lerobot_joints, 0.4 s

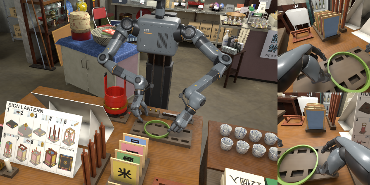R joints 38 29 -71 98 5 -64 119, 556 52 83, 12 49 -87, 92 -38 -9, 27, tips 17 16 124, 26 76 125, 6 44 75, -13 41 66. L joints 28 62 -49 96 71 -33 38, 597 233 79, -11 -48 -87, -99 6 9, 27, tips 17 -16 124, 26 -76 125, 6 -44 74, -13 -40 66. Torso joints 738. Base. Camera 1661 329 938, -82 -23 -51, -29 96 4
{"right_j1.pos": 37.6, "right_j2.pos": 29.5, "right_j3.pos": -71.2, "right_j4.pos": 98.2, "right_j5.pos": 5.2, "right_j6.pos": -63.9, "right_j7.pos": 119.1, "right_grip.pos": 28, "right_thumb_x.pos": 17.1, "right_thumb_y.pos": 16.4, "right_thumb_z.pos": 123.8, "right_index_x.pos": 26.2, "right_index_y.pos": 75.9, "right_index_z.pos": 124.6, "right_middle_x.pos": 5.6, "right_middle_y.pos": 43.6, "right_middle_z.pos": 74.7, "right_ring_x.pos": -13.2, "right_ring_y.pos": 40.7, "right_ring_z.pos": 66.3, "left_j1.pos": 27.6, "left_j2.pos": 62.2, "left_j3.pos": -48.6, "left_j4.pos": 95.8, "left_j5.pos": 70.9, "left_j6.pos": -33.1, "left_j7.pos": 37.6, "left_grip.pos": 28, "left_thumb_x.pos": 16.6, "left_thumb_y.pos": -16.3, "left_thumb_z.pos": 123.7, "left_index_x.pos": 26.2, "left_index_y.pos": -76.0, "left_index_z.pos": 124.9, "left_middle_x.pos": 5.6, "left_middle_y.pos": -44.0, "left_middle_z.pos": 74.4, "left_ring_x.pos": -13.1, "left_ring_y.pos": -40.1, "left_ring_z.pos": 66.3, "t1.pos": 737.9, "forward.pos": 0.0, "left.pos": 0.0, "turn_left.pos": 0.0}

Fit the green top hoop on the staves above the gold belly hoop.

{"right_j1.pos": 37.1, "right_j2.pos": 28.5, "right_j3.pos": -71.6, "right_j4.pos": 96.1, "right_j5.pos": 4.2, "right_j6.pos": -62.6, "right_j7.pos": 119.5, "right_grip.pos": 28, "right_thumb_x.pos": 17.1, "right_thumb_y.pos": 16.0, "right_thumb_z.pos": 123.8, "right_index_x.pos": 26.1, "right_index_y.pos": 76.0, "right_index_z.pos": 124.6, "right_middle_x.pos": 5.6, "right_middle_y.pos": 43.7, "right_middle_z.pos": 74.1, "right_ring_x.pos": -13.4, "right_ring_y.pos": 40.7, "right_ring_z.pos": 66.1, "left_j1.pos": 27.5, "left_j2.pos": 61.1, "left_j3.pos": -49.1, "left_j4.pos": 94.2, "left_j5.pos": 70.9, "left_j6.pos": -32.4, "left_j7.pos": 36.6, "left_grip.pos": 29, "left_thumb_x.pos": 16.5, "left_thumb_y.pos": -16.6, "left_thumb_z.pos": 123.7, "left_index_x.pos": 26.1, "left_index_y.pos": -76.5, "left_index_z.pos": 124.9, "left_middle_x.pos": 5.6, "left_middle_y.pos": -44.0, "left_middle_z.pos": 74.3, "left_ring_x.pos": -13.3, "left_ring_y.pos": -40.2, "left_ring_z.pos": 66.1, "t1.pos": 737.8, "forward.pos": 0.0, "left.pos": 0.0, "turn_left.pos": 0.0}
